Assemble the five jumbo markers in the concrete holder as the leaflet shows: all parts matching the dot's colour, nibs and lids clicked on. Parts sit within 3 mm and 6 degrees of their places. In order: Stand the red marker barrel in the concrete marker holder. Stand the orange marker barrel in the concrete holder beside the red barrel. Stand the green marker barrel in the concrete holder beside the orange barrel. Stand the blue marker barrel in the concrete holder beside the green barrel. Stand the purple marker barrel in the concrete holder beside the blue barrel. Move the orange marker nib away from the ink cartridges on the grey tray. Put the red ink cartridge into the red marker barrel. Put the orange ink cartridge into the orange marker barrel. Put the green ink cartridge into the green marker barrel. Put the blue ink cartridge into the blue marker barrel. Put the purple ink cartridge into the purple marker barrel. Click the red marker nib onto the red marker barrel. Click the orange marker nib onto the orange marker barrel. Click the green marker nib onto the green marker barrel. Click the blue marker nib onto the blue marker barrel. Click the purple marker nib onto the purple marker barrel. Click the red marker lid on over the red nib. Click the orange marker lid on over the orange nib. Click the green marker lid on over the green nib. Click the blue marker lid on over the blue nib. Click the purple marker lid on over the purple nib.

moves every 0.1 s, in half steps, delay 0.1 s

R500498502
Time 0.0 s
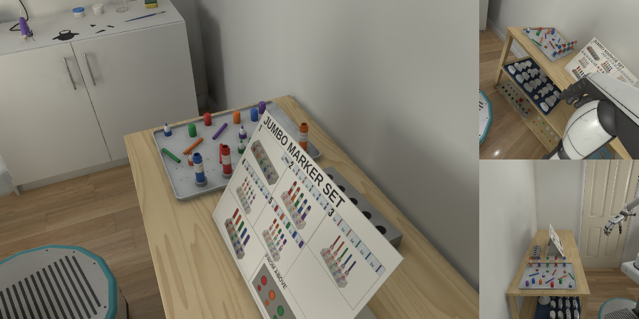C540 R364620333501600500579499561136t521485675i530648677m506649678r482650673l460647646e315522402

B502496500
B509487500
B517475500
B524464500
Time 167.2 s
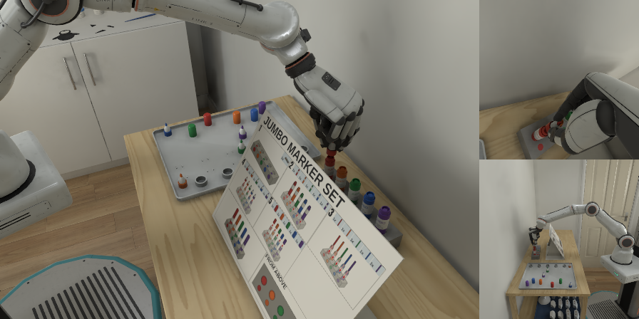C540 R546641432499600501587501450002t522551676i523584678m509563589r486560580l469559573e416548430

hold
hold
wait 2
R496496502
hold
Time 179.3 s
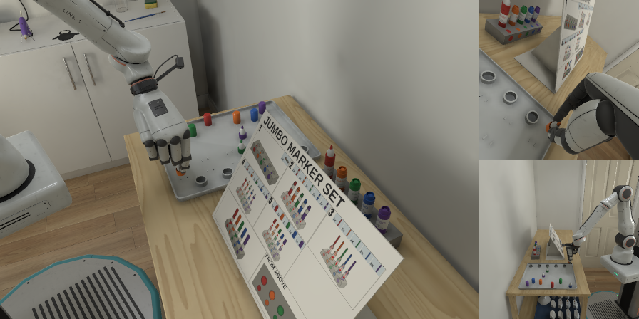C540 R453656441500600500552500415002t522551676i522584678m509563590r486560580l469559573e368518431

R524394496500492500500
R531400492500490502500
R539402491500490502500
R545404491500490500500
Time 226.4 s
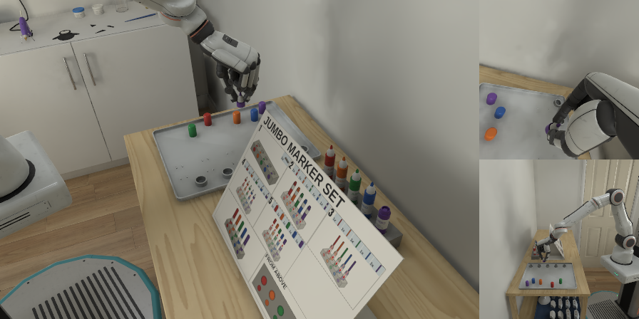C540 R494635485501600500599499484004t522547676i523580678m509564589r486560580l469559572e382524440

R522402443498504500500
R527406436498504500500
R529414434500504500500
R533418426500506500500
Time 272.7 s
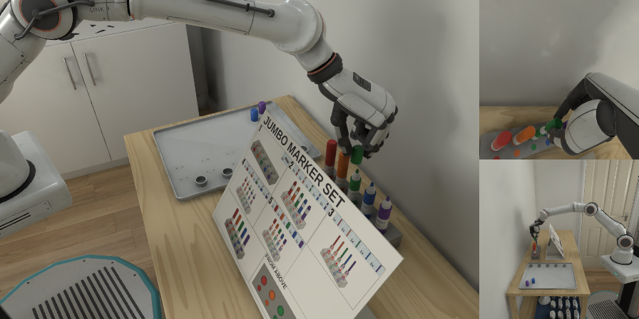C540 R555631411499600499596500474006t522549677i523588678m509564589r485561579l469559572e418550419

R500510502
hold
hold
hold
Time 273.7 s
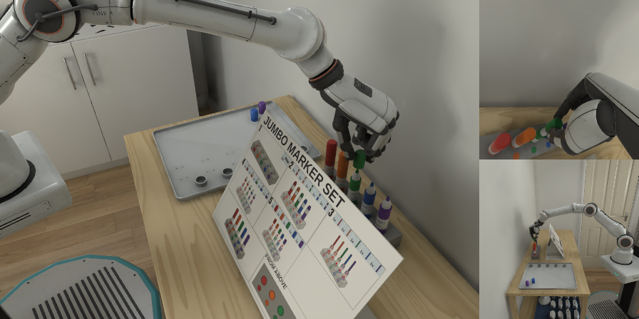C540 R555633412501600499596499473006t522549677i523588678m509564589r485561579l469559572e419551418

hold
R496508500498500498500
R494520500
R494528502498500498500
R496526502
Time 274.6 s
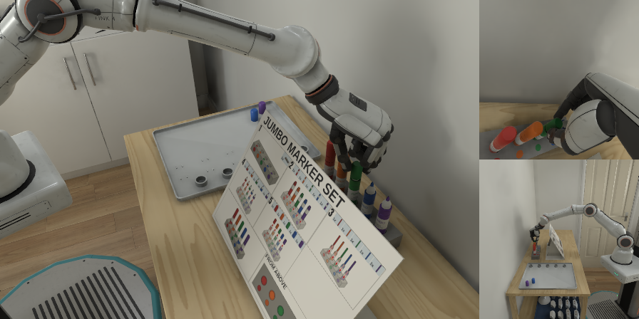C540 R555641411502600497596497473006t522549677i523588678m509564589r485561579l469559572e420552419

R494516502
R496512502
R498498500
R498486500
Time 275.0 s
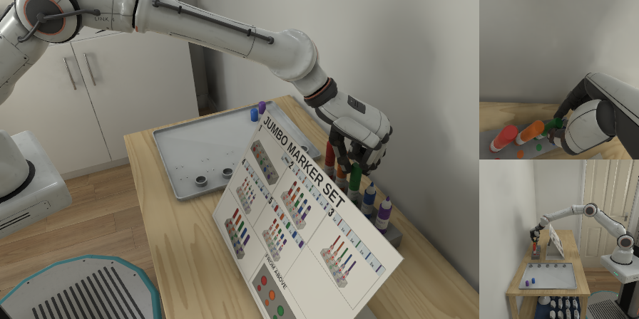C540 R555642411503600497596496473006t522549677i523588678m509564589r485561579l469559572e420552419

R498486500
hold
hold
hold
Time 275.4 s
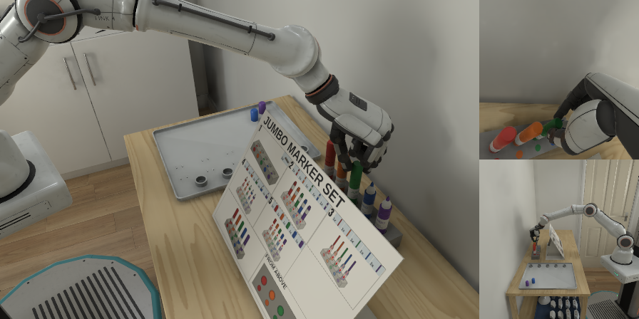C540 R555640411502600497596497473006t522549677i523588678m509564589r485561579l469559572e420551419

R498500502t504532487i504468487
R498504502t504528490i504472490
Rt501509497i502491497
Rt499499500i501501500
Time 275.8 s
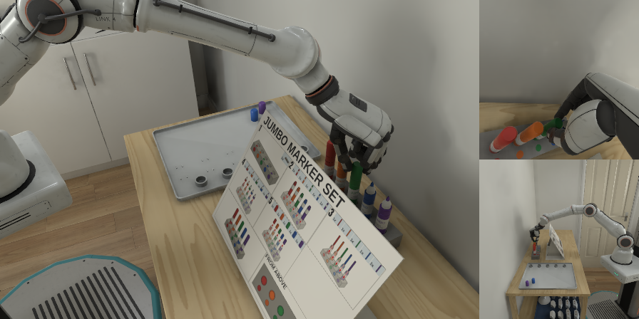C540 R555641412502600497596497473005t524549676i522588678m510563589r485561579l469559572e420552419

Rt498498500i500501500
Rt499498500i500502500
Rt499498500i500502500
Rt500493500i500505500m500499503r500499502l500499502
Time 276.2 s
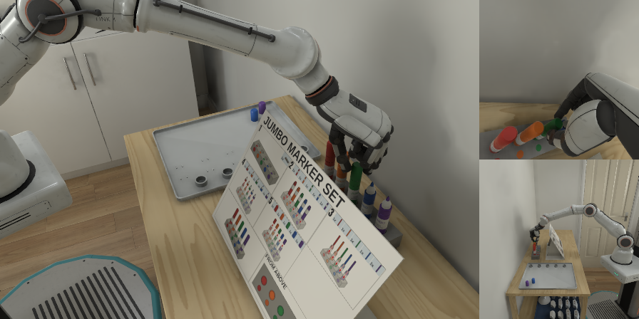C540 R555641412502600497596497473010t522546677i523591678m510563589r485561579l469559572e420552419

Rt500491500i500507500m500497505l500500504
R496498500t499493500i499504500m500498510r500497508l501497507
Ri499501500m499499510r500498506l501499504
Ri499499500m499501509l501498507
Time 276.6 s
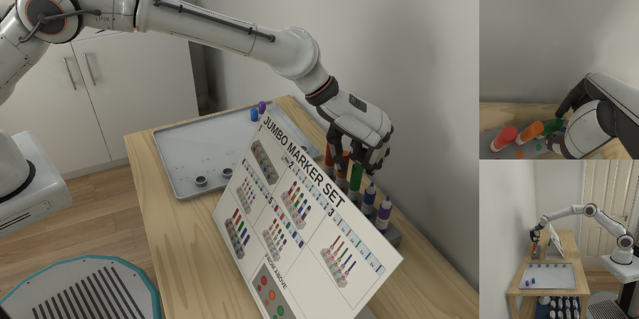C540 R555641411502600497596497473020t522538677i522597678m510561597r485558585l469557578e420552419

Rr500500503l501499505
Rr500500503l501498504
Rm500501502r500500503l501500502
Rr500500503l501500501
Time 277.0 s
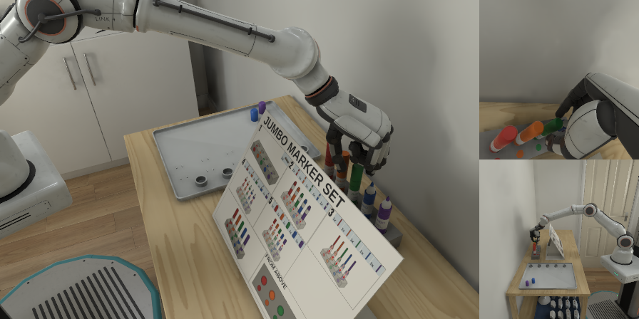C540 R555641411502600497596497473021t521537677i522597678m509562604r486558590l469555584e420552419

R498494500r500500503
R498478500m500500501
R496458504500498500500r500500502
R489442515
R482440533500496500500
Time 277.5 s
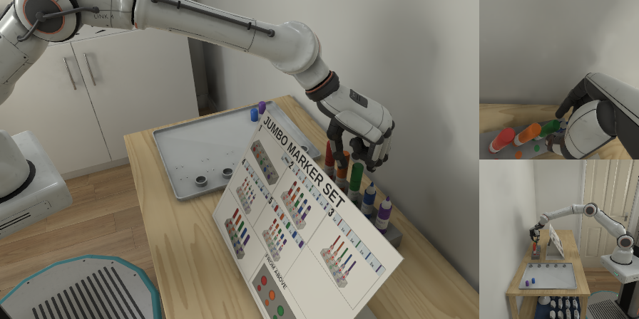C540 R555637412502600497596497474021t521537677i522596678m509562605r486557593l470556584e419550419

R470456560500494502500
R458478581500492502500
R453498593500492500500
R453510591502490500500
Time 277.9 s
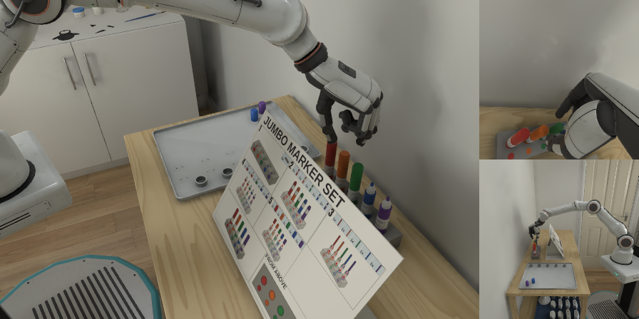C540 R549628424502600497597497478021t521537677i522596678m509562605r486557594l470556584e413543423

R451518591502490502500
R453522589502490502500
R453526591502490502500
R453530589502490502500
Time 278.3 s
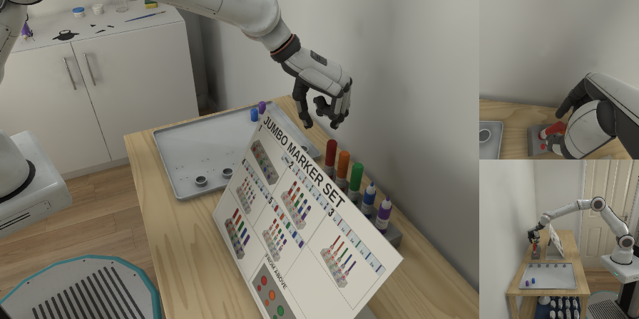C540 R539632444502600498599497485021t521537677i522596678m509562605r486557594l470556584e406538429

R454530587502488502500
R454532587502488502500
R454534587502488502500
R456534587502488502500
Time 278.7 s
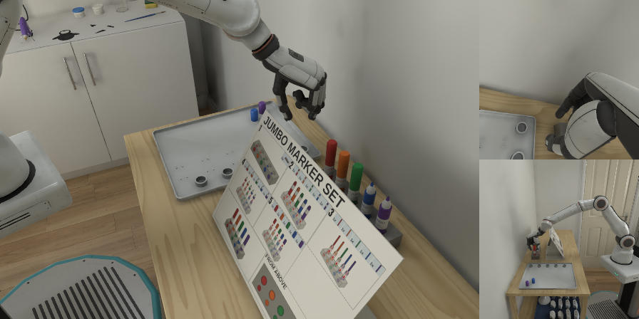C540 R529639463502600498600498493021t521537677i522596678m509562605r486557594l470556584e403536435

R456534587502490502500
R456534585502490500500
R456536585502490500500
R456534585502490502500
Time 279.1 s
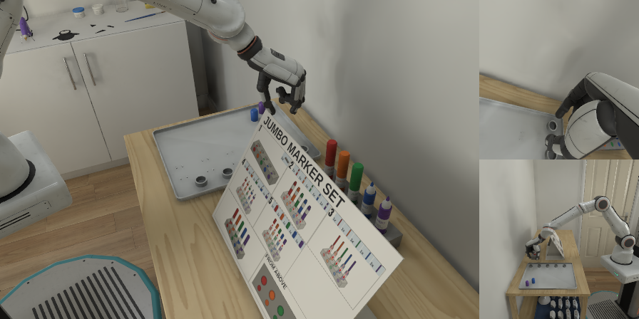C540 R520647482501600499600499501021t521537677i522596678m509562605r486557594l470556584e401536442

R456534585502490502500
R454534585502490500500
R456532583502492500500
R460526579502492500500
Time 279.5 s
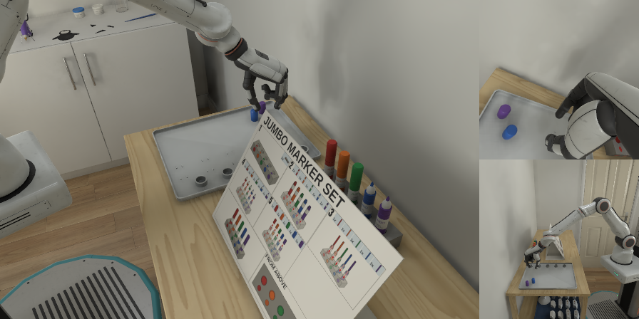C540 R510655501501600499600499508021t521537677i522596678m509562605r486557594l470556584e400538449

R467518566
R475514544500496500500
R486506523
hold
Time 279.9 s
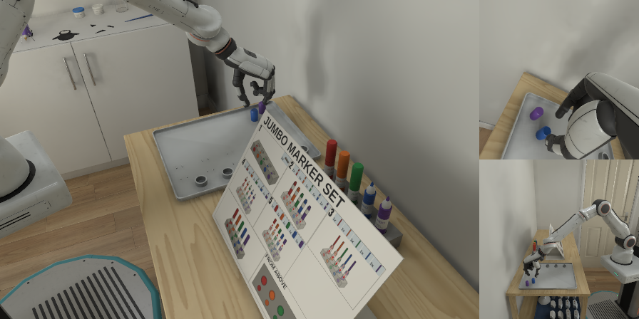C540 R503660516501600499599499513021t521537677i522596678m509562605r486557594l470556584e399541456

hold
hold
hold
hold
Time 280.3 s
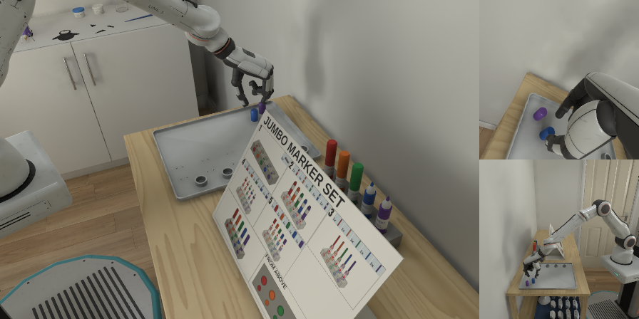C540 R503660517501600499599499513021t521537677i522596678m509562605r486557594l470556584e399541456

R500498496
hold
hold
R498498498
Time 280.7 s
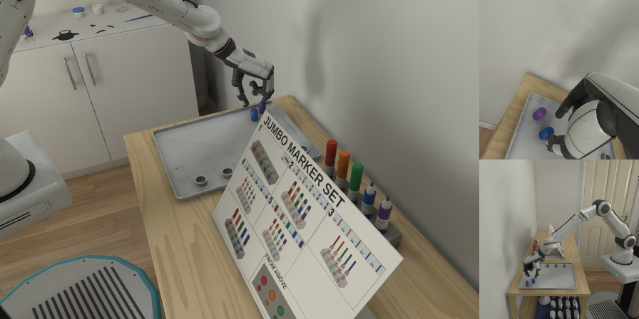C540 R503660516501600499599500513021t521537677i522596678m509562605r486557594l470556584e399541456

hold
R498502498
R494520496
R493538491
R494544494
R496536496
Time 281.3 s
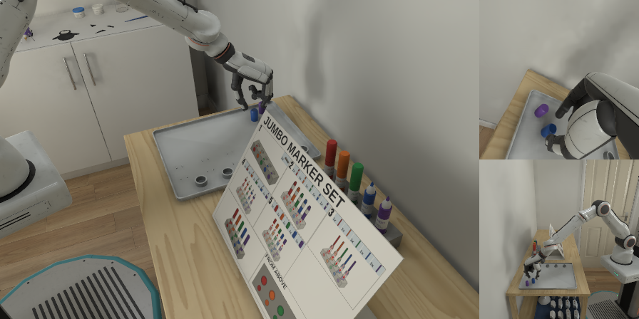C540 R502665516500600499599500513021t521537677i522596678m509562605r486557594l470556584e400542457

R498518500502500500500
hold
hold
Rt500503500i500497500
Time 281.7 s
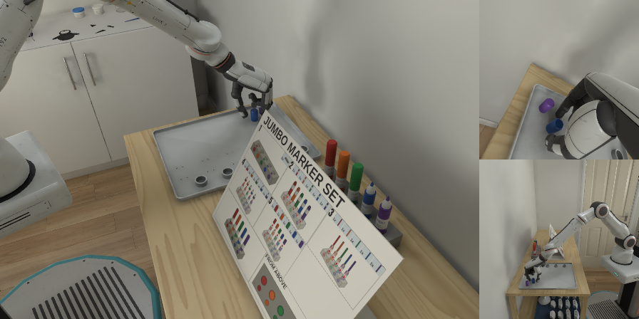C540 R502670515500600500599500513021t521537677i522596678m509562605r486557594l470556584e402544458

Rt500505500i500494500
Rt500505500
Rt500505500i500494500
Rt500504500i500494500
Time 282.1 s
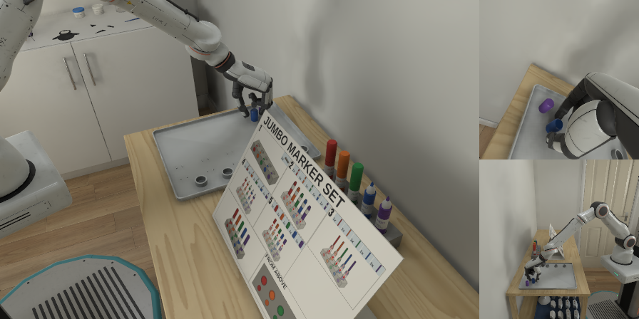C540 R502670515500600500599500513013t521542677i522591678m509562605r486557594l470556584e402544458

Rt500504500i500494500
Rt500505500i501494500
Rt500503499i501496499m500500499
Rt500508497i501492497m500500496r500500497l500500497
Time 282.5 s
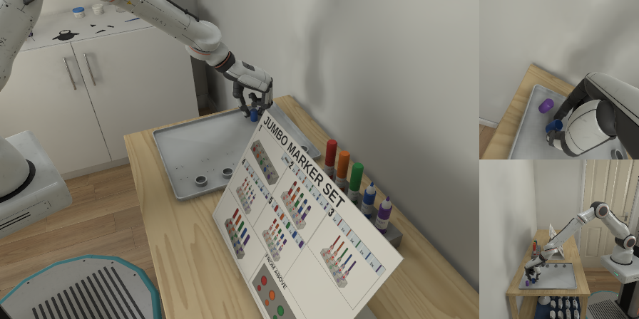C540 R502669515500600500599500513008t521545677i522587679m509562606r486557594l470556584e402544458

Rt501512496i502487495m500499495r500500496l501500496
Rt501513496m500500495r500500496
Rt501513497m500500495r500500496l501501496
Rm500500496r500500496
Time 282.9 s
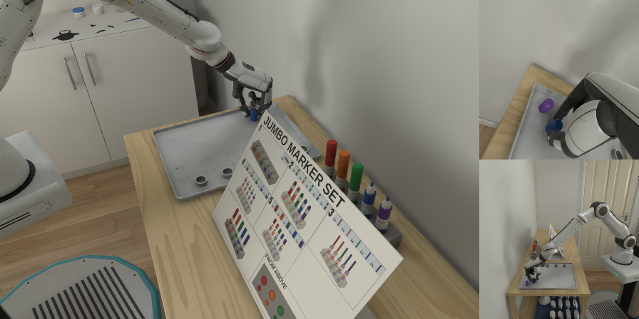C540 R502670515500600500599500513007t521545676i523585678m509562600r486557590l470556581e402544458

Rm500500496r500501496l501501497
Rm500500496r500501496l500501497
R500496498t502515496i502486496m500500496r500501496l500501497
R500476498t502522493i503480493m500500496r500501496l500501497
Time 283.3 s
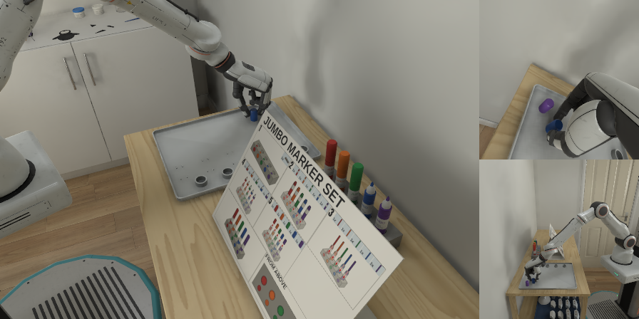C540 R502670515500600500599500513007t521545677i523585678m509562595r486558585l470558576e402544458

R500452498500502500500i503479493m500501496r500501497l500501497
R500424494500504500500t502523493i503478492r499501497
R503406492500506500500t502522493m500501497r499502498l500501499
R507394486500508500500
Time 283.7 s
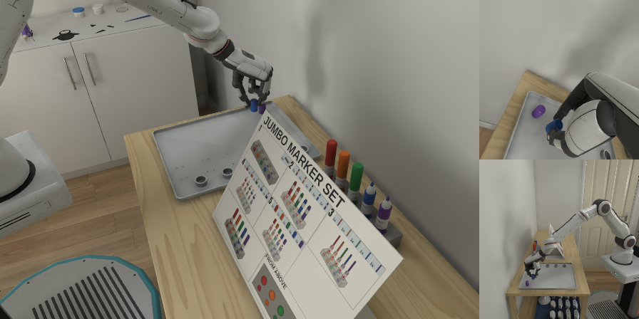C540 R503658515501600500599499511007t522546676i522585678m509563590r486559580l469559573e399540456

R510392479498508502500
R514394467498508502500
R521396457500510500500
R526406446500510502500
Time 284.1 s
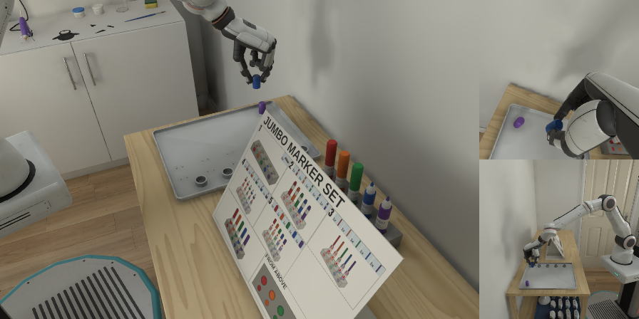C540 R505635510501600500600499505007t522546676i522585678m509563589r485560580l469559573e393533450

R531416436498510502500
R538428425498512500500
R542438417500512500500
R545452407500512500500
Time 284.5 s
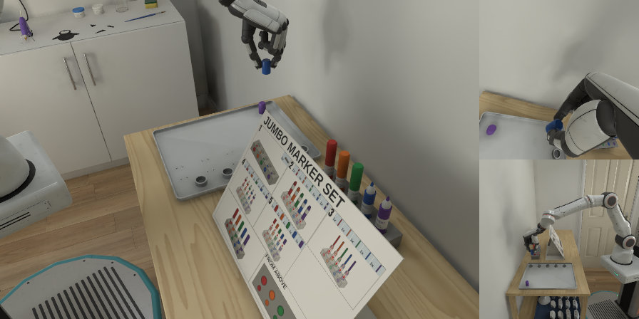C540 R512618495501600500600499496007t522546676i522585678m509563589r485560580l469559573e390530444

R547466401498512500500
R547478403498512500500
R549486399498512500500
R547498401500512500500
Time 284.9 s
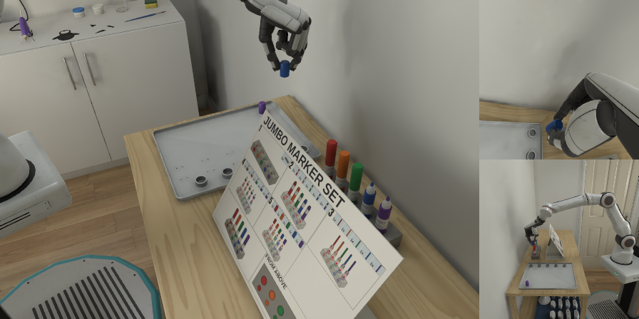C540 R523611474500600500599500487007t522546676i522585678m509563589r485560580l469559573e393530438

R547502401500512500500
R548510397498512498500
R547514401498512498500
R547520401498512498500
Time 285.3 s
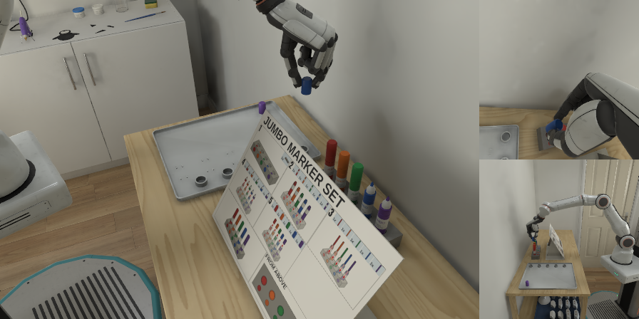C540 R534612453499600500598500479007t522546676i522585678m509563589r485560580l469559573e400533433

R547522401498512498500
R545526401500512498500
R545528405500510498500
R545530405498510498500
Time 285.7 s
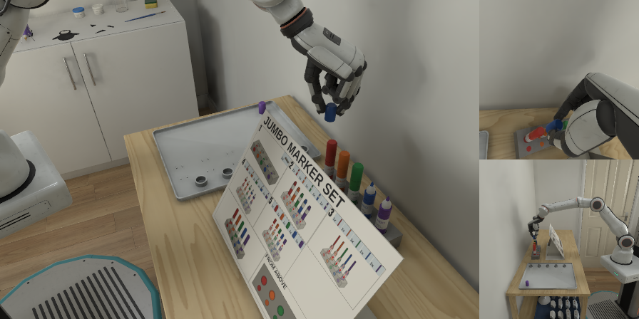C540 R544618431499600500596501471007t522546676i522585678m509563589r485560580l469559573e409539427

R545534407498510498500
R545536407498510498500
R545536411498508496500
R538532425498506496500
